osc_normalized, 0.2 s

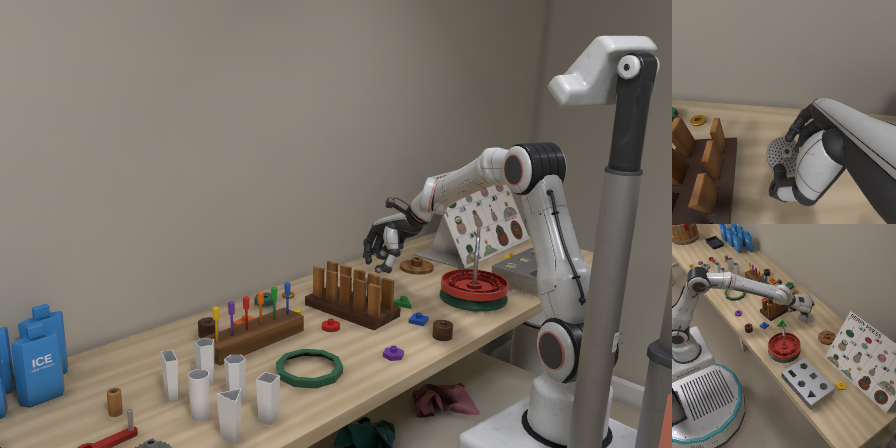R 758 -123 66, 11 33 -94, 95 -32 0, 28, tips 22 32 158, 23 101 157, 9 62 106, -14 57 94, -30 56 85. Base. Camera -536 1112 734, 73 -62 -29, -64 -77 2

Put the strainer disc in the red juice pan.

[0.091, -0.079, -0.131, 0.006, 0.006, -0.183, 0.59, -0.002, -0.009, 0.006, -0.002, -0.002, 0.000, 0.000, 0.000, 0.000, 0.000, 0.000, 0.000, -0.002, -0.006, 0.001, 0.000, 0.000, 0.000]
